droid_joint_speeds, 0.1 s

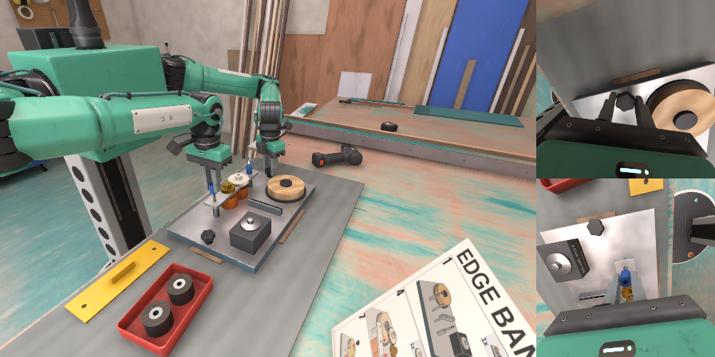R joints 98 25 -100 114 94 -81 -1, 473 -35 940, 0 0 -100, -100 0 0, 19. L joints 68 53 -77 117 -103 91 126, 501 238 863, 0 -1 -100, 89 -45 0, 34. Torso joints 596. Base. Camera 891 -487 1317, -41 75 -51, 88 48 -1

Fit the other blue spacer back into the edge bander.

[-0.01, -0.01, -0.01, 0.00, -0.01, 0.01, 0.01, 1.00, 0.00, 0.00, 0.00, 0.00, 0.00, 0.00, 0.00, 0.78, 0.000, 0.000, 0.000, 0.00]
